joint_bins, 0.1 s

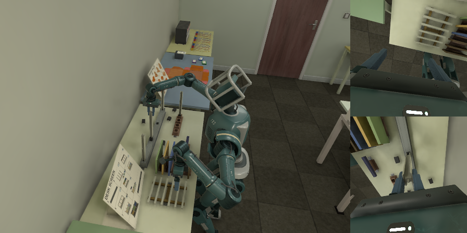R joints 109 29 -107 73 -72 87 -49, 555 -181 302, 0 0 -100, 100 0 0, 21. L joints 109 98 -79 125 106 -116 30, 269 420 354, 0 0 -100, 0 -100 0, 110. Torso joints 376. Base. Camera 204 1254 1342, 10 -81 -58, -99 -16 5

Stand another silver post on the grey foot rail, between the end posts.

127 128 128 128 127 127 128 3 128 128 128 128 128 128 128 255 128 128 128 128
